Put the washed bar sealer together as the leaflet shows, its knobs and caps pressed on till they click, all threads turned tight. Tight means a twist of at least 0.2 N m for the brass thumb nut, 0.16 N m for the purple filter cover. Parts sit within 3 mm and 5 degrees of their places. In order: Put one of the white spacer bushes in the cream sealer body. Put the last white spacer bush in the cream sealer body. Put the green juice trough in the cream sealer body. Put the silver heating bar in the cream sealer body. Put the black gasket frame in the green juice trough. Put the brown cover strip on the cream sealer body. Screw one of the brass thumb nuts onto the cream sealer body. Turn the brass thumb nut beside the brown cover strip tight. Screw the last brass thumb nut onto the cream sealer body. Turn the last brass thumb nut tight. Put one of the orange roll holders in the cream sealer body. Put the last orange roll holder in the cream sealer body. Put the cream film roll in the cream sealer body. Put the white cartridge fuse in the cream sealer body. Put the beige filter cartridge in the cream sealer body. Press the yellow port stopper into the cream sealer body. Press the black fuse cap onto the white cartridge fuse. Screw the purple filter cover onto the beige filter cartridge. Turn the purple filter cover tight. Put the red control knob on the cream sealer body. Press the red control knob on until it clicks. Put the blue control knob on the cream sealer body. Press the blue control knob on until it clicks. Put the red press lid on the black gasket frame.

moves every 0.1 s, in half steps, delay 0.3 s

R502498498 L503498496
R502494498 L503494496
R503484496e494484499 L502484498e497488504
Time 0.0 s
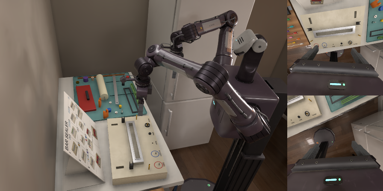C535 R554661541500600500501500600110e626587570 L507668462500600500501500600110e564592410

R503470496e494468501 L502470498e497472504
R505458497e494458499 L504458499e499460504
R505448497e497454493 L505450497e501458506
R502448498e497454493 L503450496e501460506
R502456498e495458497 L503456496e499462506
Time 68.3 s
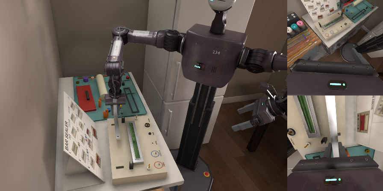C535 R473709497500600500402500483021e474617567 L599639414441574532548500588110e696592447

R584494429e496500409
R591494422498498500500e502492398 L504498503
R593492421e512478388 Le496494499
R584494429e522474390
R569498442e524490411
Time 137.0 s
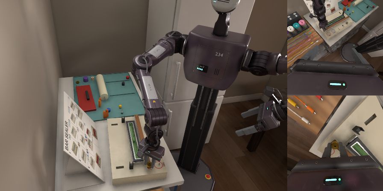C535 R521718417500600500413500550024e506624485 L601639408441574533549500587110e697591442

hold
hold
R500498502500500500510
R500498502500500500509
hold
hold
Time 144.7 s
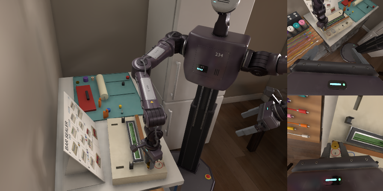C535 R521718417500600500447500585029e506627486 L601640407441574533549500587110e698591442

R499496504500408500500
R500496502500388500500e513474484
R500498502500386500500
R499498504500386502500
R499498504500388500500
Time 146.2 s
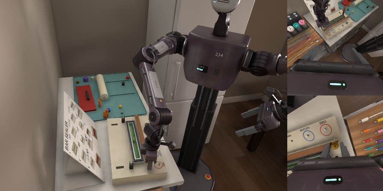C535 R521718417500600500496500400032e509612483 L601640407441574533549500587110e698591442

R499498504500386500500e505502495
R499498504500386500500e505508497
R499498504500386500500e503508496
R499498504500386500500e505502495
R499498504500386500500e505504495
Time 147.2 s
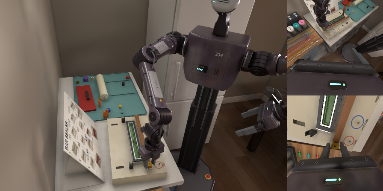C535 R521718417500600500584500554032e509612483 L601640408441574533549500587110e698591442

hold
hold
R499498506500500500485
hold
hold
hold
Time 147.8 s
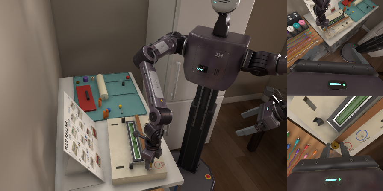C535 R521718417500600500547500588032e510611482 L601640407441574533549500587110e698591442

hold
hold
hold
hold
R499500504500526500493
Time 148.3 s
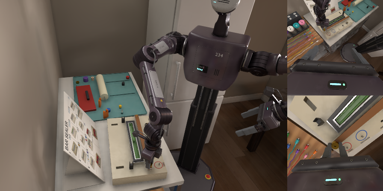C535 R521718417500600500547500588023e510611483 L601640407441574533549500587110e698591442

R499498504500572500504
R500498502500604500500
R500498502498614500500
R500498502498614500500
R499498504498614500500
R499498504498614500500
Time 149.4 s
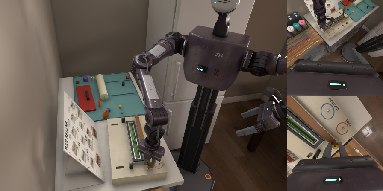C535 R521718417500600500583500444023e506622485 L601640407441574533549500587110e698591442

R500500502498614500500e507498495
R500500502498614500500e504504499
R500500502498614500500e505506497
R500500502498614500500e504502499
R500500502498614500500e504502499
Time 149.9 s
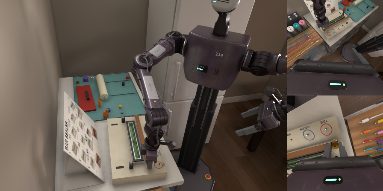C535 R521718417500600500488500401023e506623485 L601640408441574533549500587110e697591441

R500500502498614500500e505504497
R500500502500616500500e506504499
R500500502500616500500e506506499
R500500502498614500500e505502497
R500500502498614500500
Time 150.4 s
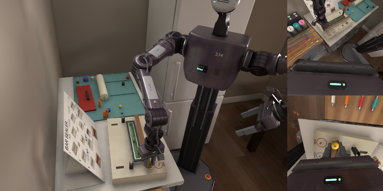C535 R521718417500600500406500465023e506623485 L601640408441574533549500587110e697591441

R500500502500614500500
R500500502500614500500
R500500502498588500500e505516497
R500500502498542500500
hold
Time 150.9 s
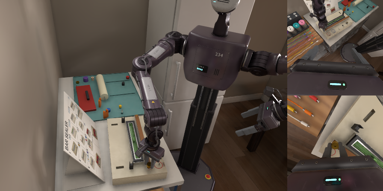C535 R521718417500600500419500558023e506626486 L601640408441574533549500587110e697591441

hold
R500500502500500500510
hold
hold
hold
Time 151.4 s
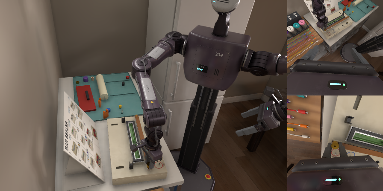C535 R521718417500600500449500586023e506628486 L601640408441574533548500587110e697591441

R499498504498492500500
R499498506498452500500
R499498506500408500500
R501496504500388500500
R501496504500386500500e511474488
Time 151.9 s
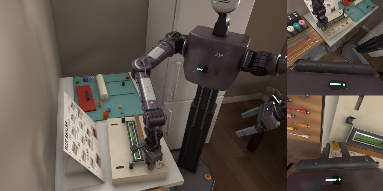C535 R521719417500600500443500582033e506628486 L601640407441574533548500587110e697591442

R499498504500386500500
R497498504500386500500
R499500504500386500500e514476491
R499498504498386500500
R499498504498386500500
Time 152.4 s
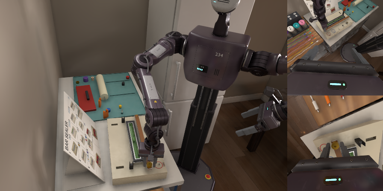C535 R521718417500600500400500490033e506622485 L601640407441574533549500587110e698591442

R499498504500388500500
R499498504500386500500
R500498502500386500500
R502498502500388500500e512496492
R499498504498388500500e502504498
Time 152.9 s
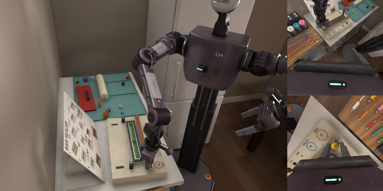C535 R521719417500600500453500412033e508615483 L601640408441574533549500587110e698591442

R497498505498386500500e500506500
R499498504500386500500e507504493
R501502504500386500500e507508493
R500498502500386500500e507504493
R499498504500386500500e507498493
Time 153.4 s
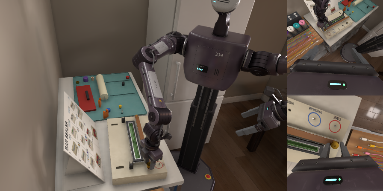C535 R521718417500600500565500424033e509612483 L601640407441574533549500587110e697591442

R499498504498386500500e507498497
R499498504498386500500e504506499
R499498504500386500500e505506495
R499500504500386500500e507508495
R499498504500394500500
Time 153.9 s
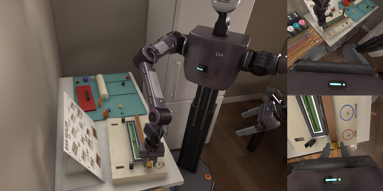C535 R521718417500600500599500512033e509611483 L601640407441574533549500587110e698591442

R499498504500436500500e505502495
R499498504500478500500
hold
hold
R499498504500500500485
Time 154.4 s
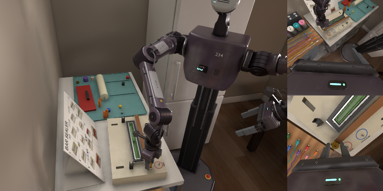C535 R521719417500600500549500587033e510611483 L601640407441574533549500587110e698591442

hold
hold
hold
hold
hold
R500498502498508500492
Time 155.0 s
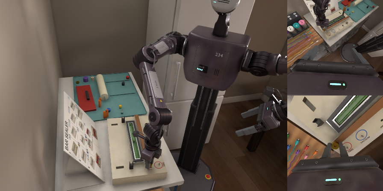C535 R521718417500600500548500588026e510612483 L601640407441574533549500587110e698591442

R500498502498548500500
R499498504498592500500
R499500504500610500500
R499500504500612500500
R499500504500612500500
R499500504500614500500
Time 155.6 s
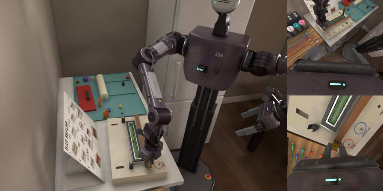C535 R521718417500600500576500565024e508614483 L601640407441574533549500587110e697591442

R499500504500614500500
R499500504500614500500
R499500504500612500500e507510497
R499500504500612500500e510494492
R499500504500614500500
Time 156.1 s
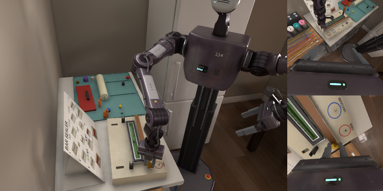C535 R521718417500600500593500463024e506622485 L601640407441574533549500587110e698591442

R499500504500614500500e507506495
R499500504500614500500e507500493
R499500504500614500500e507504495
R499500504500612500500e507504495
R499500504500612500500e510500492
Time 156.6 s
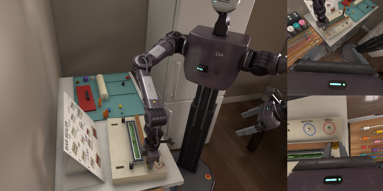C535 R521718417500600500511500401024e506623485 L601640407441574533549500587110e698591441

R499500504500614500500e510502492
R499500504500612500500e507504497
R499500504500600500500
R499500504500588500500e507504497
R499500504500574500500
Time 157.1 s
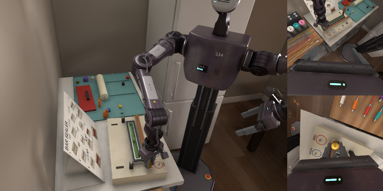C535 R521719417500600500424500435024e506623485 L601639407441574533549500587110e698591441

R499500504500560500500e509498494
R499498504500544500500
R499498504500530500500e507500497
R499498504500518500504
hold
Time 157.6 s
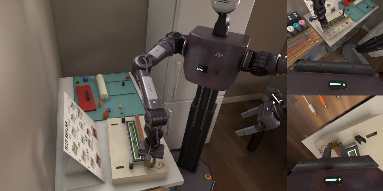C535 R521719417500600500402500518024e506624485 L601640407441574533549500587110e697591442

hold
hold
hold
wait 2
R499498504498502500518
hold
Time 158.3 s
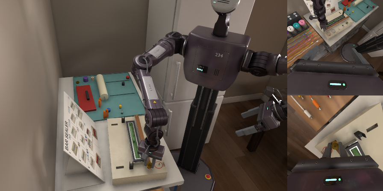C535 R521719417500600500405500531023e506624485 L601640407441574533549500587110e698592442

hold
hold
R501488504e508490489
R501470504e504474493
R499460504500500500500e503466496
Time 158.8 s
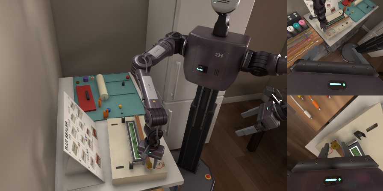C535 R521719417500600500405500532041e505624486 L601640408441574533549500587110e698592442

R499464504e505470495
R499474504
R499488504
hold
hold
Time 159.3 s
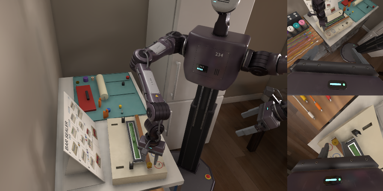C535 R521712417500600500405500532041e505617486 L601640407441574533549500587110e698591442

hold
B497497500
B489490500
B477480501
B467471501
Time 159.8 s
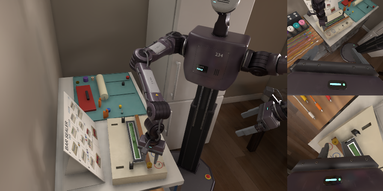C535 R521710417500600500405500532041e505616486 L601640407441574533549500587110e698591442

R496492518 B462465501
B461464500
B464467500
B472475501
B483485501
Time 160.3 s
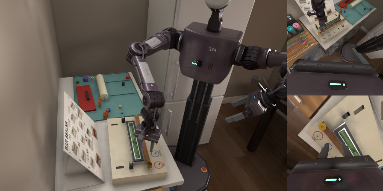C535 R516710438500600500405500532041e499615504 L596639429441574532548500588110e694592459

hold
hold
hold
hold
hold
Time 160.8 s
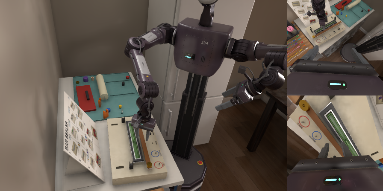C535 R512710451500600500405500532041e497616519 L592639442441574532548500588110e688591476

hold
hold
hold
hold
hold
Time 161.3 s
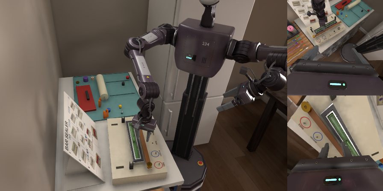C535 R512710451500600500405500532041e496616519 L592639442441574532548500588110e689591476

R482498527500494500500
R464496556502486498500
R445496581504478499500
R434498595504472499500
R429500602504470499500e438484573
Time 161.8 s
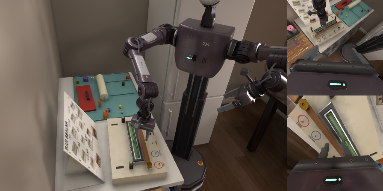C535 R510710454500600500404500528041e494615521 L593640441441574533548500588110e689591476

R428500604506470499500e449482573
R426500603506470499500e456484575
R426500605508470500500
R426500605506470501500
R425502607506470501500
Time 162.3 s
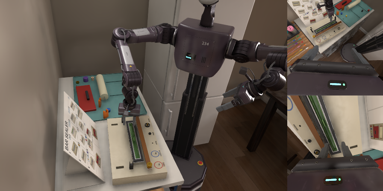C535 R491710480500600505400500502041e477611540 L592640441441574532548500588110e689591476

R425504607506470501500e480492578
R426504605506470501500
R424504603505468503500
R426504603507468504500
R426504605507470504500
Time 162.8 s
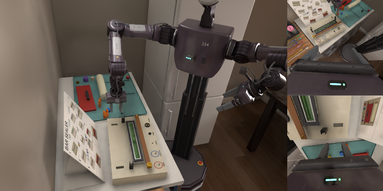C535 R471711509497599510404500473041e467609565 L592639442441574532548500588110e689592476

R426504603505470503500
R426506603505470503500
R426508603505468505500
R426508603505468505500
R425508601505470505500
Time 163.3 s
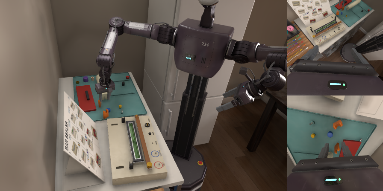C535 R450713537492599514416500446041e466612591 L592640441441574532548500588110e689592476

R425508601505470505500e525514560
R427508602505468505500e526506554
R427510602503468505500e523504547
R427512602503468507500e523502539
R427510602503468507500e520504531
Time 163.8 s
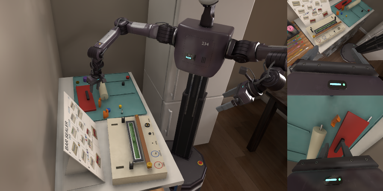C535 R428715566484598514435500424041e473618613 L592639442441574532548500588110e689591475

R425510597503468507500
R427512598503470507500
R429514600503470507500
R430514596501470506500
R433516591501470506500
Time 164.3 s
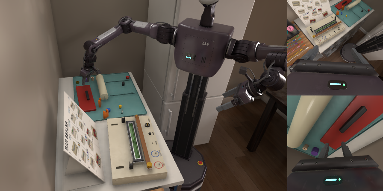C535 R407719594475596511460500408041e479619623 L592639442441574532548500588110e689591475

R444520574501476506500
R461524553501482504500
R480524527502490502500
R494524509500496502500
R502520502
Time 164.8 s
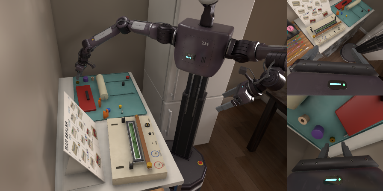C535 R389725618469595505484500401041e476618618 L592639442441574532548500588110e689591475

R504512501
R504504501
hold
hold
hold
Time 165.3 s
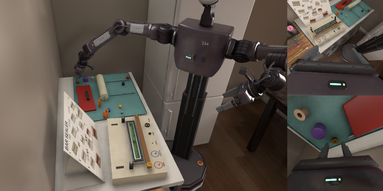C535 R387730620468595504488500401041e472620610 L592640442441574532548500588110e689591475

hold
R504496499
R507496497
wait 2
R504496501
hold
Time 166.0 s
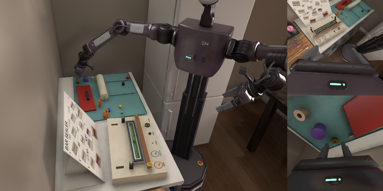C535 R387730620468595504488500401041e472620611 L592640442441574532548500588110e689591475

hold
hold
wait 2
R500512502
R497526504
R500528502
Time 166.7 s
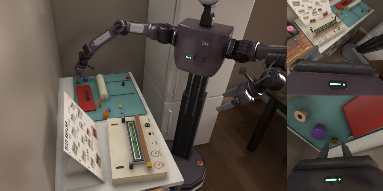C535 R387730620468595504488500401041e473619611 L592640442441574532548500588110e689591475

R502524500
R504514501
hold
R504496503
hold
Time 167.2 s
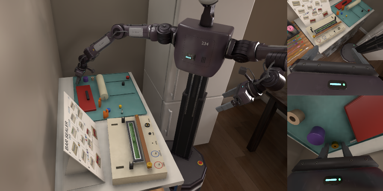C535 R387737620468595504488500401041e470624604 L592640441441574532548500588110e689591475

R504498501500498500478
hold
R502496500
hold
hold
